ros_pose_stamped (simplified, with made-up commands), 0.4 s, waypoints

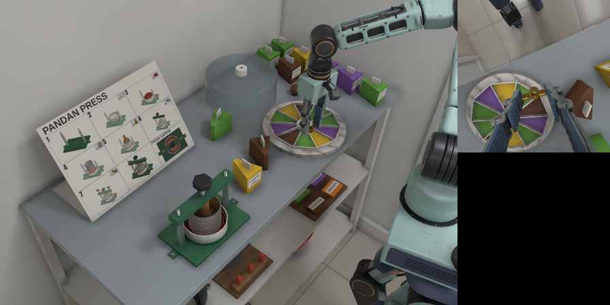R 399 -184 1006, 0 -2 -100, 39 92 -1, 41. Base. Camera 125 907 1941, 32 -65 -69, -89 -45 0
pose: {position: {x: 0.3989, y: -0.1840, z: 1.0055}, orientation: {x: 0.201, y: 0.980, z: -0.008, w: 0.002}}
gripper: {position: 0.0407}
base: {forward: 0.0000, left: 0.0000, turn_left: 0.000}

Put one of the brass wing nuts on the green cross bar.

pose: {position: {x: 0.4346, y: -0.0403, z: 1.0334}, orientation: {x: -0.018, y: 1.000, z: -0.007, w: -0.001}}
gripper: {position: 0.0322}
base: {forward: 0.0001, left: 0.0000, turn_left: 0.000}
